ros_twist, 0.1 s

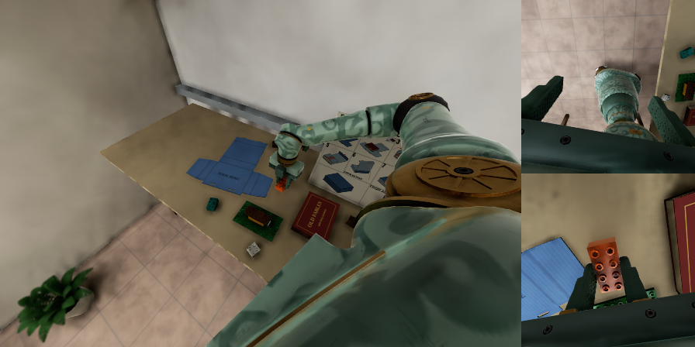R 386 -390 70, 0 0 -100, -98 -20 0, 30. L 469 203 439, 0 -1 -100, 0 -100 1, 110. Base. Head -41 49. Camera 132 -52 593, 50 -44 -75, -66 -75 0

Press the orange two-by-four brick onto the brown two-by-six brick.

right_twist: {linear: {x: -0.043, y: 0.232, z: 0.052}, angular: {x: 0.01, y: 0.02, z: 0.19}}
right_gripper: {position: 0.000}
left_twist: {linear: {x: 0.000, y: 0.000, z: 0.000}, angular: {x: 0.00, y: 0.00, z: 0.00}}
left_gripper: {position: 0.110}
cmd_vel: {linear: {x: 0.000, y: 0.000}, angular: {z: 0.00}}
head: {pan: 0.00, tilt: 0.00}
